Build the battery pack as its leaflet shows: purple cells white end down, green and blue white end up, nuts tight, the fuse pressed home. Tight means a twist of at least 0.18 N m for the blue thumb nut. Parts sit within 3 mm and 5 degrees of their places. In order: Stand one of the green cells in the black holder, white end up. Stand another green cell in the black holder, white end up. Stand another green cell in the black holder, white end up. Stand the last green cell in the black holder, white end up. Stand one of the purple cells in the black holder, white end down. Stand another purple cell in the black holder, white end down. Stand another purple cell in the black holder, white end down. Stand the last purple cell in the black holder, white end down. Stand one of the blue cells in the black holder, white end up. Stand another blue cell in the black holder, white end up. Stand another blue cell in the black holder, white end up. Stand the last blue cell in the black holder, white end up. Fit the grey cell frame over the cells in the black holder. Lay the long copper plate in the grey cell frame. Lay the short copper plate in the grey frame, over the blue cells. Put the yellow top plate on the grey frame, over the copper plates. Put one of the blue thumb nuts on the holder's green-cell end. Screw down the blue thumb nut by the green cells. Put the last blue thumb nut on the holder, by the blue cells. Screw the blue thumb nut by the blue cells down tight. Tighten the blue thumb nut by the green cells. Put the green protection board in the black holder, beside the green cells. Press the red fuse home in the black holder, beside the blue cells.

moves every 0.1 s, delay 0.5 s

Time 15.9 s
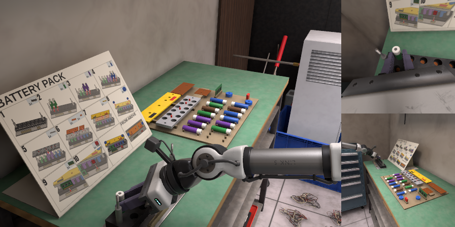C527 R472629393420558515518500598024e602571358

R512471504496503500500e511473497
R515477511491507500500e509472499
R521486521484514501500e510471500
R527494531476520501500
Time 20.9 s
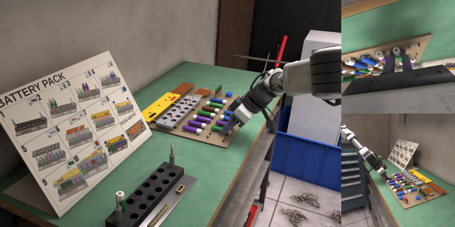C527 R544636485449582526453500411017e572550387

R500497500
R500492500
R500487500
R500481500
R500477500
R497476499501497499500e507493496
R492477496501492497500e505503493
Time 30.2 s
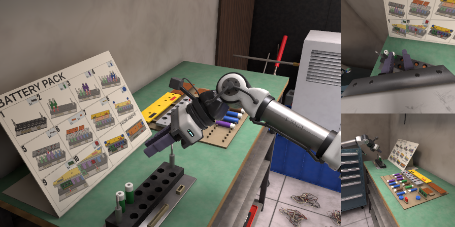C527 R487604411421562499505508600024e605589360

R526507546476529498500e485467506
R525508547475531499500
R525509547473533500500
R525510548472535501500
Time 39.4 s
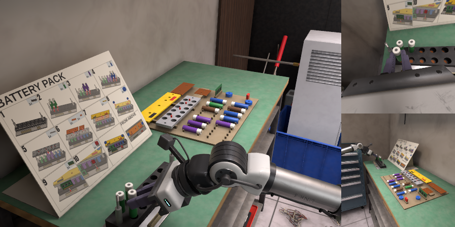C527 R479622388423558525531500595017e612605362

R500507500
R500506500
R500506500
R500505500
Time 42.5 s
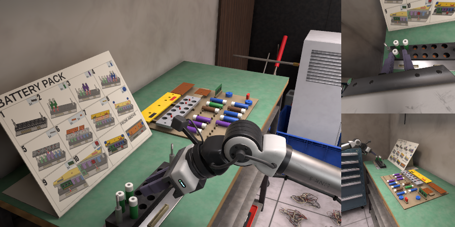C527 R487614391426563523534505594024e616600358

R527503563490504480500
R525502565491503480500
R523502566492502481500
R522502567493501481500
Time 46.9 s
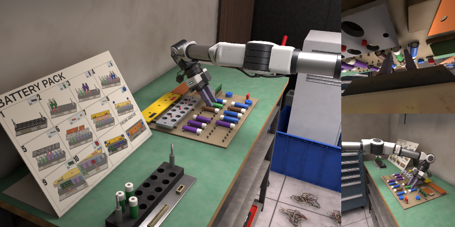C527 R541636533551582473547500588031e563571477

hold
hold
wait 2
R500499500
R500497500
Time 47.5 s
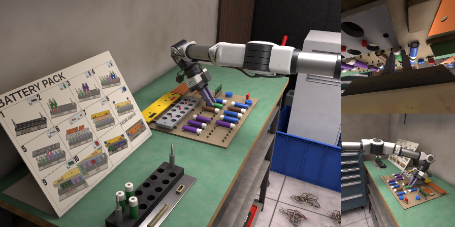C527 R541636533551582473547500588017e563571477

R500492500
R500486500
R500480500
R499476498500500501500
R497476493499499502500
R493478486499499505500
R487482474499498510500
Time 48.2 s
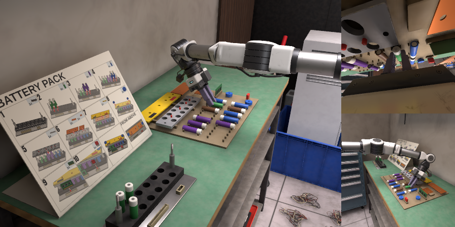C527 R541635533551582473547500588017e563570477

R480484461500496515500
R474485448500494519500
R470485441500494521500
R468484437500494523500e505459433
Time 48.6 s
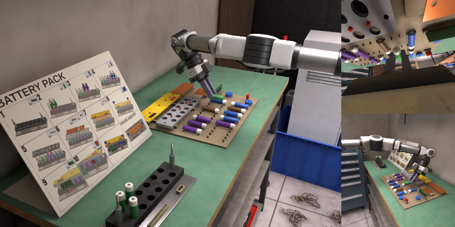C527 R540626532550582473547501588017e561565474

R468484435501494523500e511462434
R469484433501494523500e513479430
R469484433502493523500e514496428
R468484433503493523500e518505428
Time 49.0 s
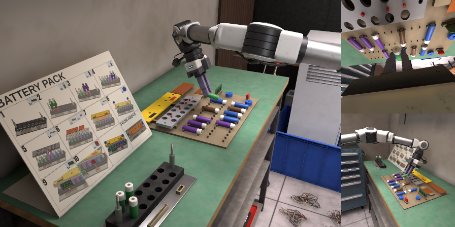C527 R532619518534591475541510591017e557553454

R469483432503494523500e525499433
R471484431503494523500e529504435
R471483431504494523500e533507438
R472485430505495522500e538507442
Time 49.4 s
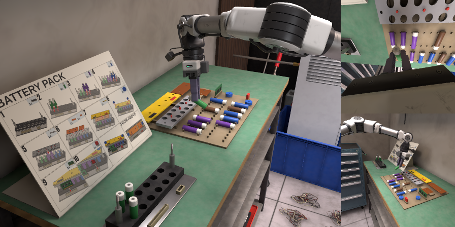C527 R519613491505597478528520594017e560539426

R473485429505495522500
R475486429505495522500
R476486429506496522500
R478487429506497521500
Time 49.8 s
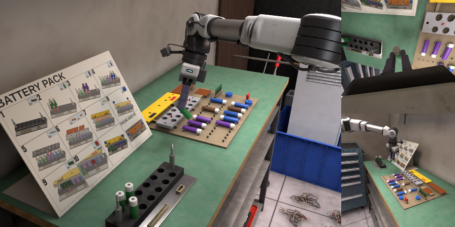C527 R506606463474595482513522597017e569540398

R480489431506497520500
R483493438505497519500
R487499447505498516500
R491513462503499511500
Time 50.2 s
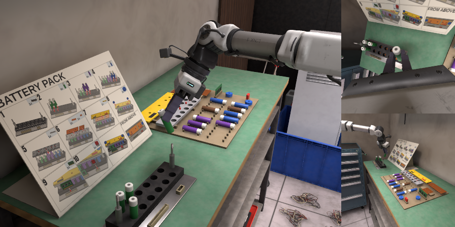C527 R495600435447584487499515599017e586543375

R495527475502499507500
R497542489e505531495
R499550496e500532498
R500547500
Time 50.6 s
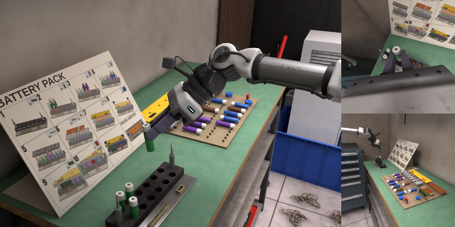C527 R486595407426567491492505600017e603552360

R500537500
R500523500
R500510500
R501503500
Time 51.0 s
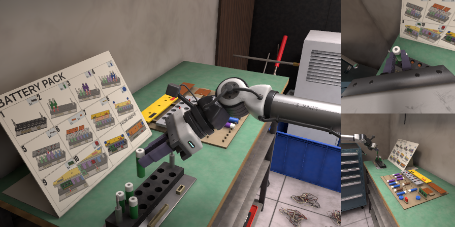C527 R483605396419558492491500600017e609564355

R500502500
R500501500
hold
R500500500500500501500
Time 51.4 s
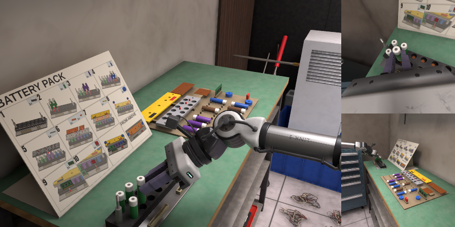C527 R483621396419558492490500600017e609575356

R500500500
hold
hold
hold
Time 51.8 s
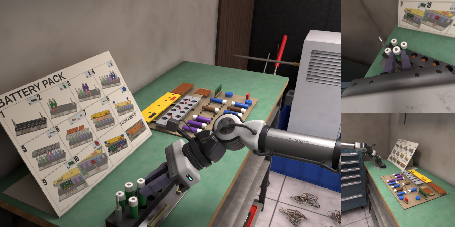C527 R483622396419558492490500600017e609576356

R501502500
R501503500
R501504500
R500504500
R500505499
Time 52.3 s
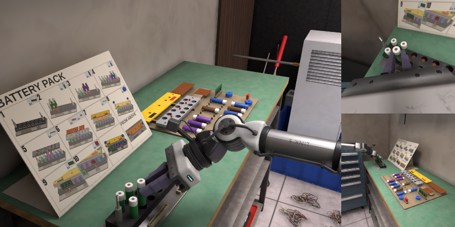C527 R483622396419558492491500600017e609577356

R500505500e500500500
R500506500
R500505500
R500506500
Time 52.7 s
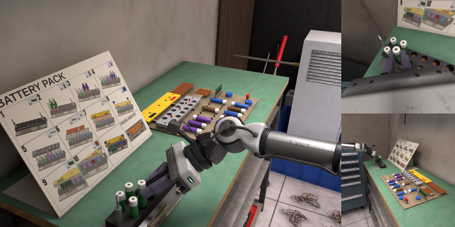C527 R484623396419558492491500600017e609577356

R500506500
R500506500
R500504500
R500502500
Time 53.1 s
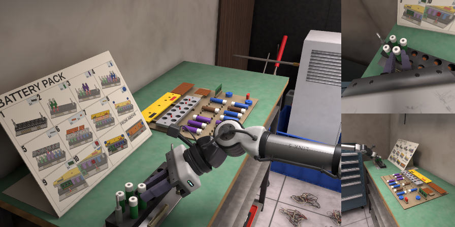C527 R484625396419558492490500600017e609578356

R500501500
hold
hold
R500501500500500499510
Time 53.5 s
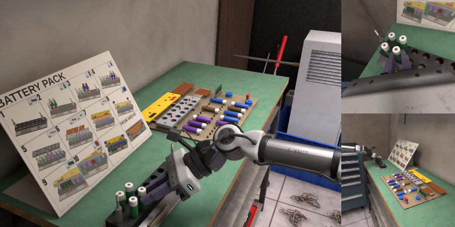C527 R484628396419558492491500600017e609580356

R500501500500500499507
hold
hold
R500501500
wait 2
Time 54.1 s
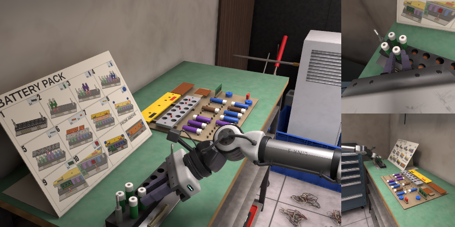C527 R484628396419558492491500600017e609580356

hold
R501498500
R501496500
R503491500
R505485501
R508478501
R510474501e507480496
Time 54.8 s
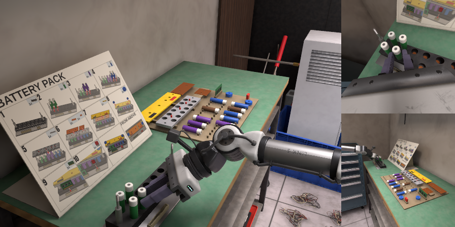C527 R484628396419558492491500600024e609580356

R513477502499500497500
R517484503499500492500
R523494505498499485500
R528501508496498479500
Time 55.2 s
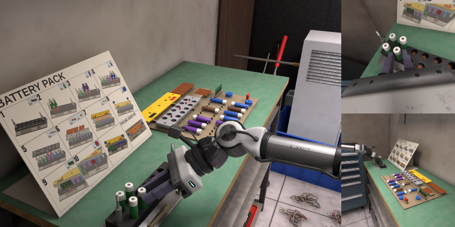C527 R485625396419558492491500600024e610578355

R531506514494499473500
R532508518494500470507
R529507523495500470500
R526506527495501470500
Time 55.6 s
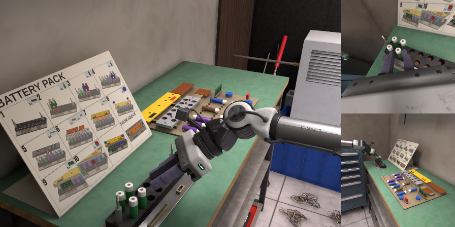C527 R490616397422562492490502600024e612569354

R521503532496502471500
R518501535497503473500
R514498539498504475500
R510497541499504477500
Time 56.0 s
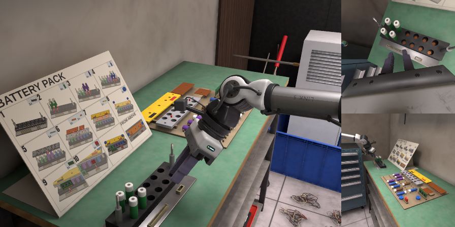C527 R503617401447584485491513599024e606553358

R506496543499505479500
R504496544500505480500
R502496545501506481500
R500495546501506483500
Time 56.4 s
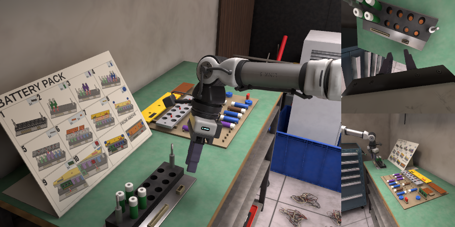C527 R512619413483596480501521598031e592547368

R499496547501506485500e472504546
R498496548502506486500e475499550
R497496547502506487500e478498552
R496497547503507488500e481500552
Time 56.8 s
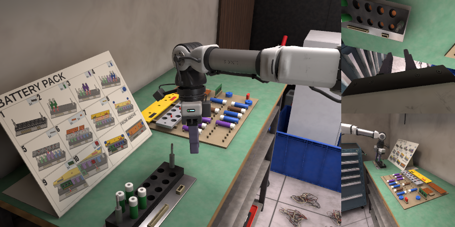C527 R515617430511597478514520597031e576547383

R497500546503507490500e484504550
R498501545502507491500e488505550
R500502543502506492500e489508549
R501504541502506492500e494508547
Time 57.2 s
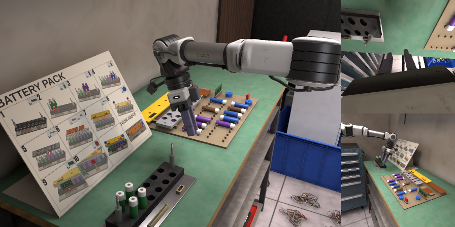C527 R515615449532592478526514595031e564549403

R502507536501506494500e496508543
R503509530501506496500e497509535
R503513522501504497500
R503517514500502498500
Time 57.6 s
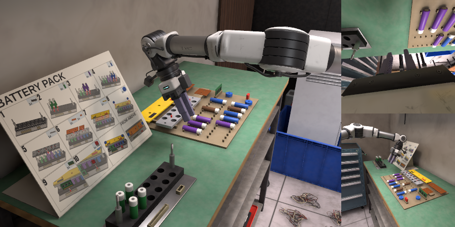C527 R514614468543587477537506593031e557550424

R502520507500501499500
R501523502
R500521500
R500518500
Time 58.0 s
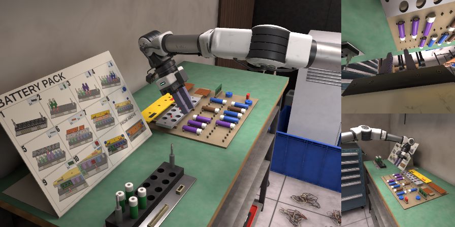C527 R515617483549583474545501589031e555553442

R500510500
R500505500
hold
hold
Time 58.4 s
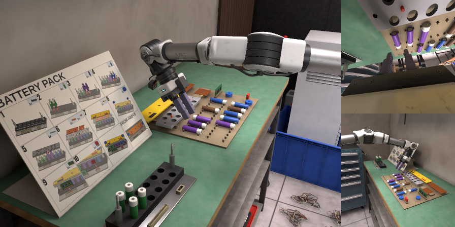C527 R516625487551582474547500588031e555559446

R500501500
hold
hold
hold
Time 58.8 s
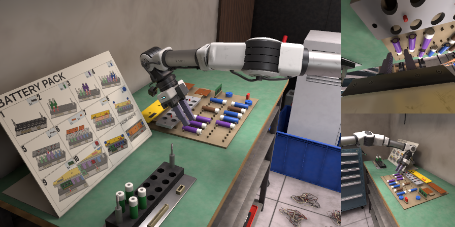C527 R516630487551582474547500588031e555562446

R500501500
R500502501
R500507500
R500510500
R500512500
R501512500
R501509500
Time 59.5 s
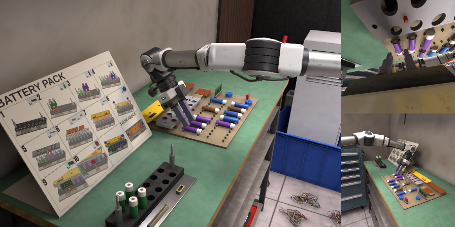C527 R516630487550582474547500588031e555562446

R500505500
hold
hold
R500500500500500500478
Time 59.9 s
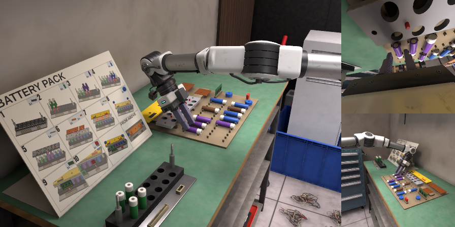C527 R516634487551582474547500588031e554564447

hold
hold
hold
hold
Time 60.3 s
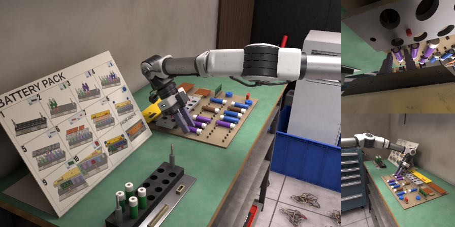C527 R516636487551582474547500588031e554565447

hold
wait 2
R500499500
R500497500
R500492500
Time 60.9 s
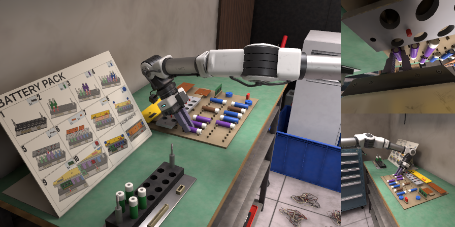C527 R516636487551582474547500588017e554565447

R500487499
R499482498500500501500
R497480496500500503500
R492481489499499507500
R486485481499498512500
R479489472500496518500
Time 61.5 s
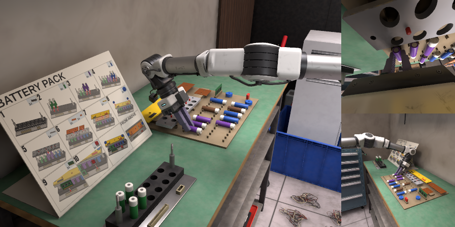C527 R516635487550582474547500588017e554565447

R474491466501495523500
R471491462502494526500
R471491460503493528500
R473491459503492528500e520476447
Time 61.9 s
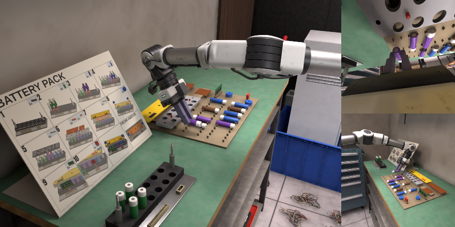C527 R515628485546584473547502589017e555559443

R475490458504492528500e521487445
R477490458504492527500e523495445
R478489456505492527500e526502444
R480488456506493527500e529504446
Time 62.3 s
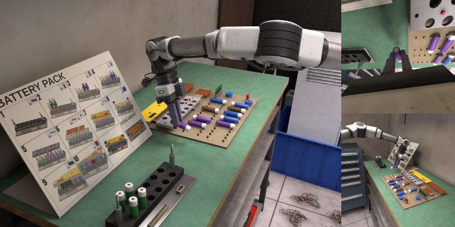C527 R505624472521595477538514591017e558547426

R482488454506493526500e531511447
R484488452507493526500e534511450
R485488449507493526500e537510454
R487487447507494525500e539510458
